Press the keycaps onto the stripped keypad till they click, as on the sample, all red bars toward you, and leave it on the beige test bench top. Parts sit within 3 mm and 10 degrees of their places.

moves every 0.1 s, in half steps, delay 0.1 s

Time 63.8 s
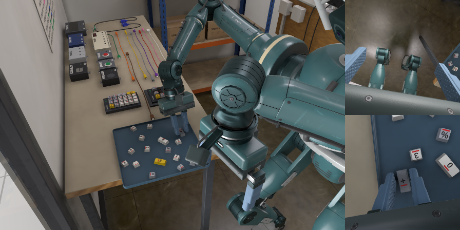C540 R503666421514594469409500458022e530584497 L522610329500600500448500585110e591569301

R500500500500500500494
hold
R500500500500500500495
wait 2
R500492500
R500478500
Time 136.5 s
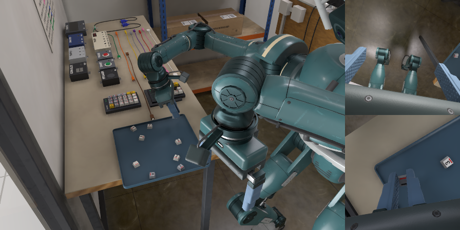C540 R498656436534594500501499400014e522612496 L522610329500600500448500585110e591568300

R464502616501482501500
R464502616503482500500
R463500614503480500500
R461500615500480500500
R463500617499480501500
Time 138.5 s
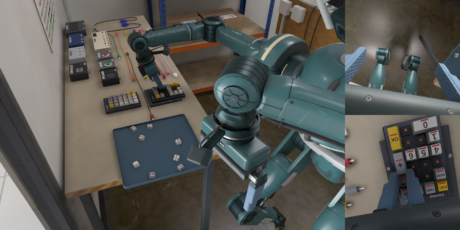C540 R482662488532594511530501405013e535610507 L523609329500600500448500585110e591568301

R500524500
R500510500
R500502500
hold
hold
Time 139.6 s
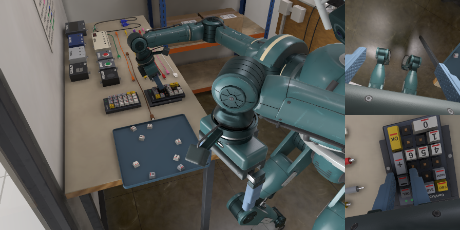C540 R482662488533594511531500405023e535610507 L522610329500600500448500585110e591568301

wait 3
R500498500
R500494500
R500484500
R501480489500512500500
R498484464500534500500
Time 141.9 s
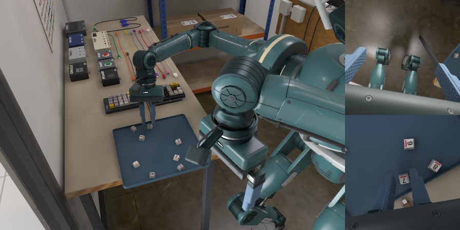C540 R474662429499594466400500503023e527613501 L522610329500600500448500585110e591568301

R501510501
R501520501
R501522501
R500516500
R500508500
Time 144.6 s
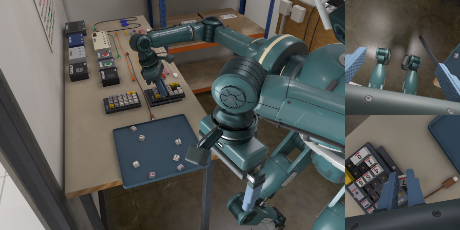C540 R489656468534594499497500400014e534610506 L522610329500600500448500585110e591568301

R513514545501446499500
R506512522500474500500
R501504507500492500500
hold
hold
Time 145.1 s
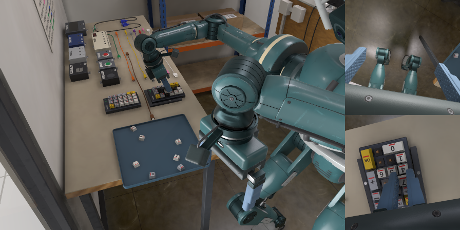C540 R491658476533594511531500405014e538609509 L522610329500600500448500585110e591568301

R500510497
R500520497
R499524499500500500492
R499524499
R500524500
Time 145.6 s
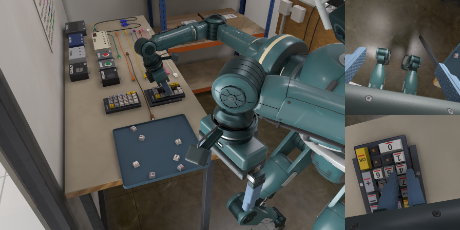C540 R491662476533594511531500405013e537609509 L522610329500600500448500585110e591568301

R500532500
R500532500
R500530500
R500518500
R500504500
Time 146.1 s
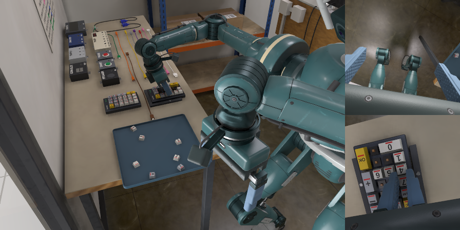C540 R491662476533594511531500405013e537609508 L522610329500600500448500585110e591568300

R500502500
R500502500499500501500
hold
hold
R499502499500500500510
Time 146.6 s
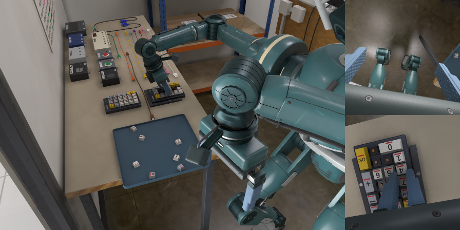C540 R491662476533594511531500405013e538609509 L522610329500600500448500585110e591568301

R499500499
hold
hold
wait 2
R500498500
hold
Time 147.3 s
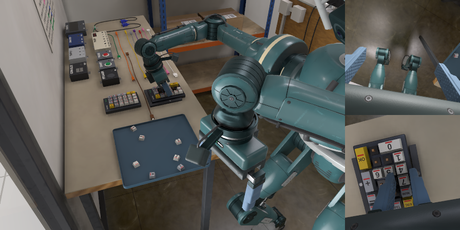C540 R491662475533594511531500405023e537609509 L522610329500600500448500585110e591568301

R500498500
R500490500
R500482497
R494482476500498500500
R487486450500494500500
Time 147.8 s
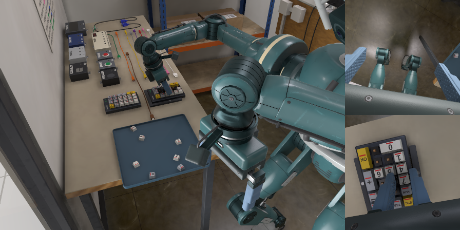C540 R491660475533594511531500405023e537609509 L522610329500600500448500585110e591568301

R479492420500492500500
R474498397500492500500
R471500387500490500500e426522435
R469500385500490500500e428516425
R469500385500490500500e432512418
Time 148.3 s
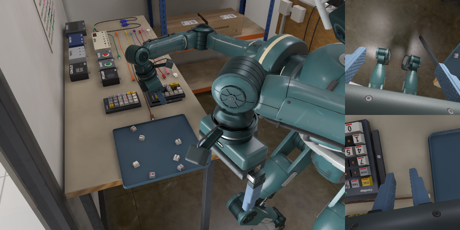C540 R484658450532594513538500408023e519615493 L522610329500600500448500585110e591568300

R471502384500490500500e437506412
R471500384500490500500e443492406
R471500384499490499500e450472405
R471500384497490500500e459458400 Le499502499
R471500387499490501500e467462395
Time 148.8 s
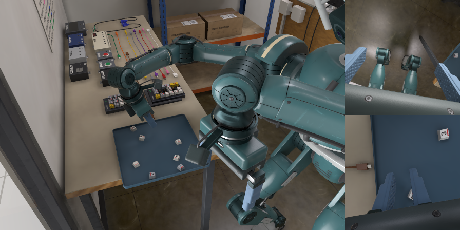C540 R477658421531594516546500411023e506613472 L522610329500600500447500585110e591569301

R471500387499490501500e474478384
R471506389499490501500e482490379
R478518412499492501500e491504400
R486528443
R493526474500498500500
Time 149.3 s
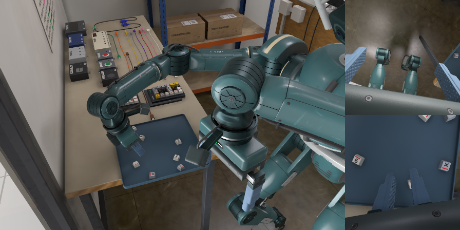C540 R470659393529594519554500416023e500608442 L522610329500600500447500585110e591569300

hold
hold
hold
hold
R500510503
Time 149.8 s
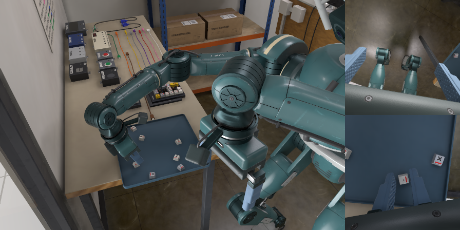C540 R469662389529594519554500416023e500609438 L522610329500600500448500585110e591569300

R498518504500498500500
R497520503
R499516501
R500508500
hold
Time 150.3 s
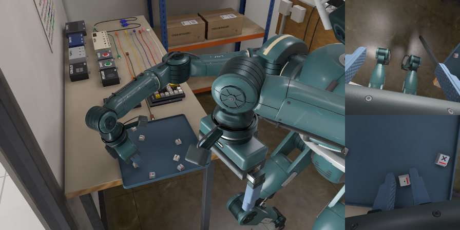C540 R468666390529594519555500417023e500611438 L522610329500600500448500585110e591569300

hold
R500500500500500500494
hold
R500500500500500500494
R500500500500500500494
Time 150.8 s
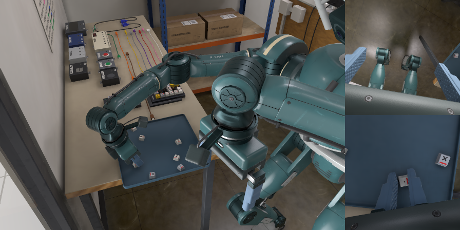C540 R468666390529594519555500417015e500611438 L522610329500600500448500585110e591569300

hold
R500500500500500500495
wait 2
R500492500
R500478500
R505466514500496500500
R512458537500486500500
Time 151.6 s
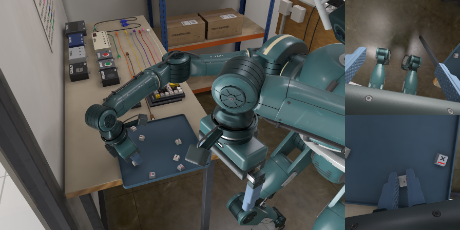C540 R468663390529594519556500417014e500610438 L522610329500600500448500585110e591569300

R520462568500476500500e503464572
R529476598500464500500e512454600
R535490617500458500500e521470616
R537498620499456499500e529490616
R536500621501456499500
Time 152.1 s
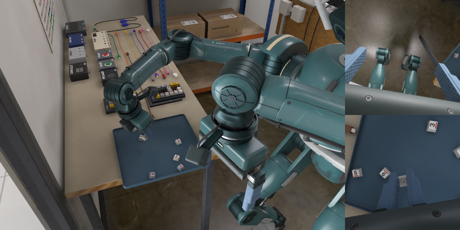C540 R475656413521594526577500436014e502602460 L522610329500600500448500585110e591569300

R536500621501456499500
R535500619500456500500
R535500619500456500500
R535500619501458499500
R536502618501458499500
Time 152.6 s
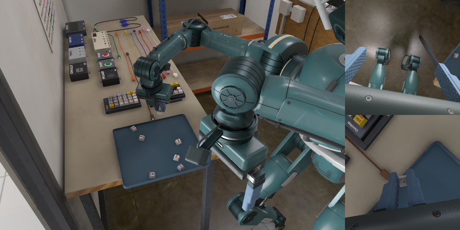C540 R485656445509594532596500473014e516606490 L522610329500600500448500585110e591569300

R535500617500456500500
R535500617501456501500
R535500617501456501500
R535502617500456500500e624524555
R531504601501462499500e615498542
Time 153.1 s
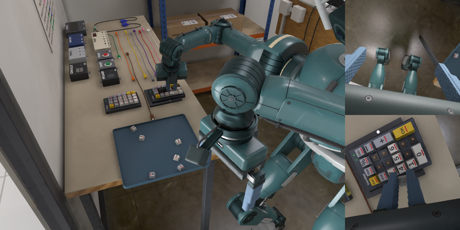C540 R495656477495594533599501513014e544615512 L522610329500600500448500585110e591569300

R523510573503472500500e586480525
R510512542503484500500e553482514
R505506517500494500500
hold
hold
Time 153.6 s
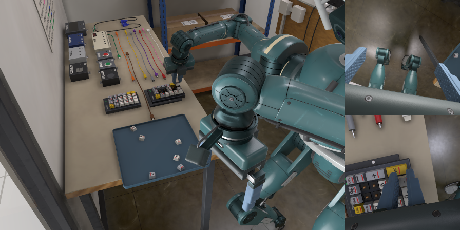C540 R499658491490594533595500531014e564613518 L522610329500600500448500585110e591569300

hold
R499510499500500500492
R499520499
R499526499
R500526500
R500526500
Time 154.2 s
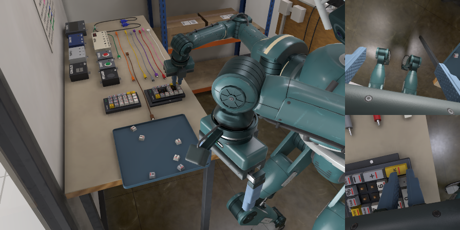C540 R499661491489594533595500531013e564612519 L522610329500600500448500585110e591569300

R500534500
R499534501
R499532501497498497500
R499520501
R499508501
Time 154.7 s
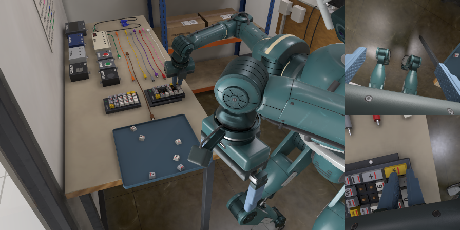C540 R499662490488593534595501531013e564612519 L523610329500600500448500585110e591569300

R500504500
hold
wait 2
R500500500500500500500
hold
hold
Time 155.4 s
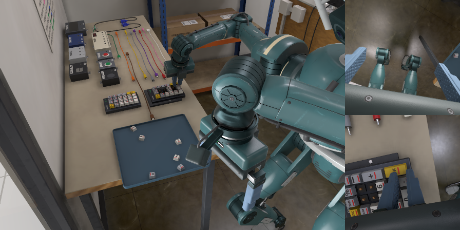C540 R499662490489594533595500531013e564612519 L522610329500600500448500585110e591569300

hold
R500500500500500500510
R500502500500500500508
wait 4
R499500501
hold
R500498500
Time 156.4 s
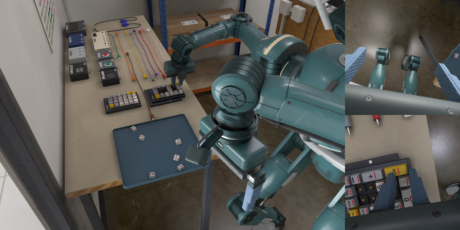C540 R499662491489594533595500531021e564612519 L522610329500600500448500585110e591569300

R500492500
R501482499
R501480480499514499500
R502484455500534500500e447490489 Le499500501
R504492421501560499500
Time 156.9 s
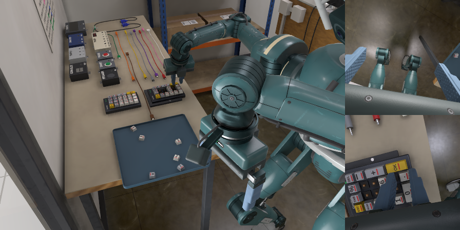C540 R499658486493594534598500519021e559611517 L522610329500600500448500585110e591569300

R508498396500580497500
R508500380500590500500
R508500377500592500500
R510500376500592500500
R508500374500592500500
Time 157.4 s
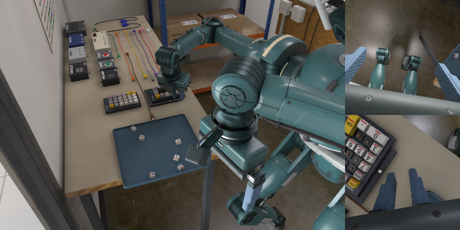C540 R501658458517594530587500451021e535611507 L522610329500600500448500585110e591569301

R505500374500592500500e431498438 Le500500500
R504500373500594500500
R504498373500594500500
R504500373499592501500
R501500373499592501500
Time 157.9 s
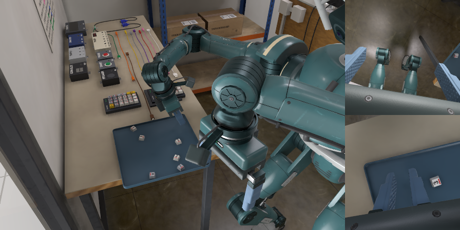C540 R503658424534594508520501402021e516611490 L522610329500600500448500585110e591569301

R498500372499594501500
R497500371499594501500
R497502374497592500500
R496514399497576500500
R494528430499552501500
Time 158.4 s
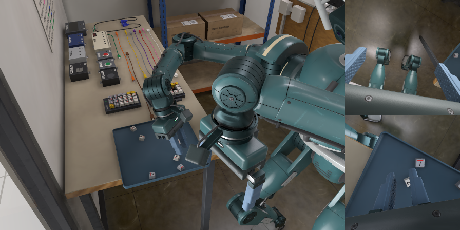C540 R503658390528594480441501420021e507612475 L522610329500600500448500585110e591569301

R495524464499528501500
R496510487
hold
hold
R500510503
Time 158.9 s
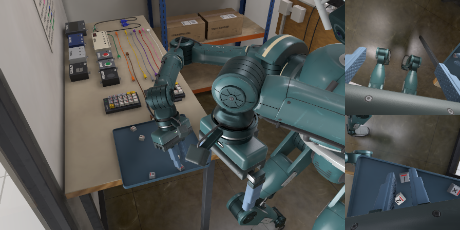C540 R502662383524594475427500431021e505614470 L522610329500600500448500585110e591569301

R503518503
R501518501
R500514500
R500508500
R500504500
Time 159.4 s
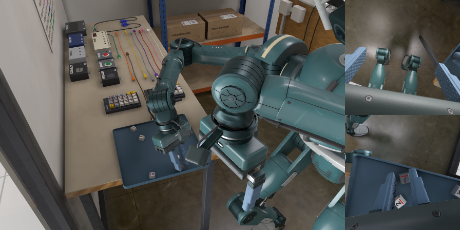C540 R503666383524594475427500431021e505615471 L522610329500600500448500585110e591569300

R501502501
R504502504
hold
R501502501
hold
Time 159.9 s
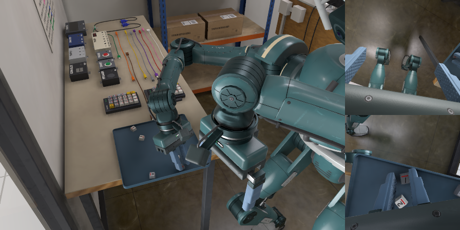C540 R503666384524594475427500431021e506615471 L522610329500600500448500585110e591569300

hold
hold
R500500500500500500494
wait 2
R500500500500500500495
hold
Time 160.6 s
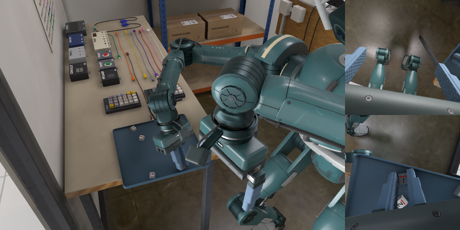C540 R503666384524594475427500431015e506615471 L522610329500600500448500585110e591569300

hold
R500492500
R500480500501500501495
R496466514500494500500
R492456539500486500500
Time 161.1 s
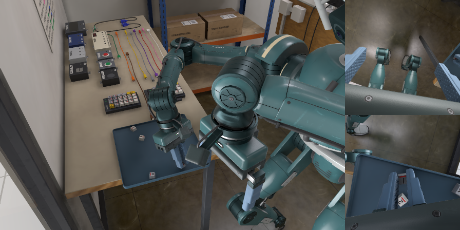C540 R503663384524594476428500431014e505615471 L522610329500600500448500585110e591569301

R486460571500476500500
R482476602500464500500e531488564
R478490622500458500500e542492570
R476498626500458500500e543496566
R476500626500456500500
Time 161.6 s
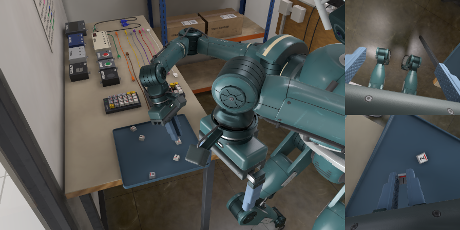C540 R499656409529594483450499413014e512612485 L522610329500600500448500585110e591569300

R476502626501456499500
R475502628503456500500
R473502629501456501500
R475500628501456501500
R475500628500456500500
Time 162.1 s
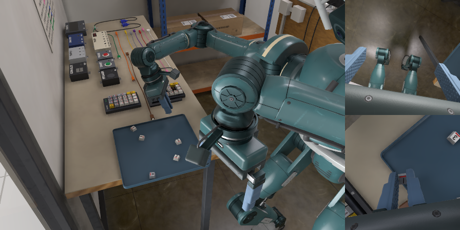C540 R492656443534594496489499401014e524611499 L522610329500600500448500585110e591569300

R473502626500456500500
R472502627501456501500
R476506611501462501500
R483512580503472500500
R489514548503484500500
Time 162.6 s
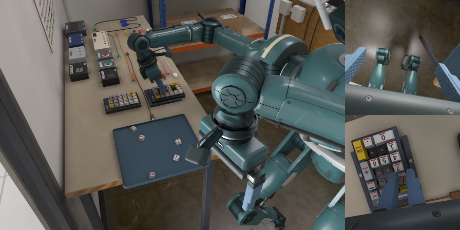C540 R486657475534594508526499403014e533611506 L522610329500600500448500585110e591569300

R493508519501494501500
hold
hold
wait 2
R500500497
hold
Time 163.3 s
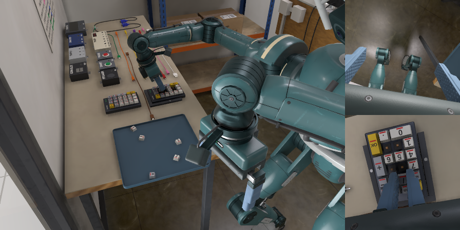C540 R485658479533594511530500405014e534611506 L522610329500600500448500585110e591569300

hold
hold
R499508499500494500500
R499514501500488500500
R499514501500490500500
R500510500
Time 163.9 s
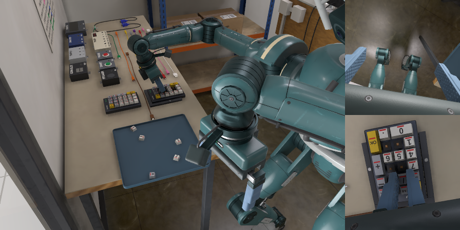C540 R484660479532594512535500406014e534611506 L522610329500600500448500585110e591569300

hold
R500502500
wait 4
R500500503
hold
hold
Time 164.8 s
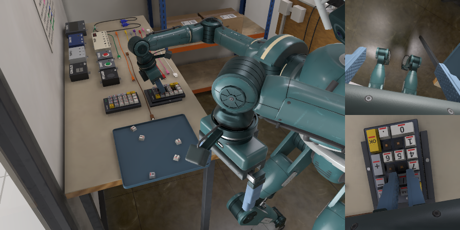C540 R484661479532594512536500407014e534611506 L522610329500600500448500585110e591569300

hold
R500500500500500500510
hold
hold
hold
hold
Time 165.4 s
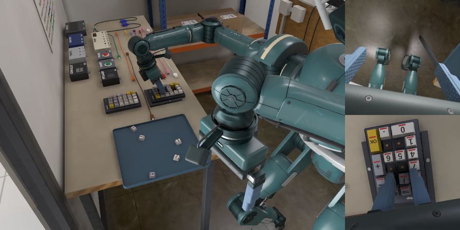C540 R484661479532594512536500407024e534611506 L522610329500600500448500585110e591569300

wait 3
R500492500
R500482500
R495482486500508500500
R484490461500524500500
R470496430500546500500
R457498401500566500500
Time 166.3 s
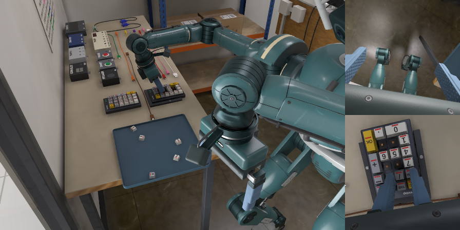C540 R483658475533594510528500404024e531611505 L522610329500600500448500585110e591569300

R448500382500578497500e441500446 Le499500501
R446500377499580499500
R444498378500582500500
R446500380500582500500
R451508394500570500500
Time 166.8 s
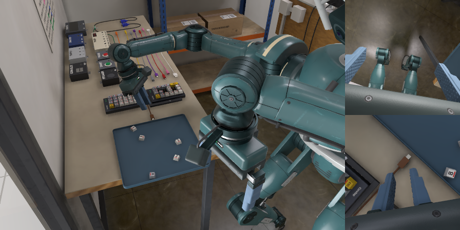C540 R469658445532594487461500408024e517612491 L522610329500600500448500585110e591569301

R464524424500552500500
R478528458500532500500
R491516484
R497502497499502501500
hold
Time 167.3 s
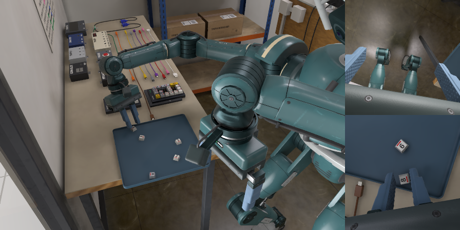C540 R461662427524594476427501431024e511614482 L522610329500600500448500585110e591569301

hold
R501510501
R501520504
R500522503
R500516500
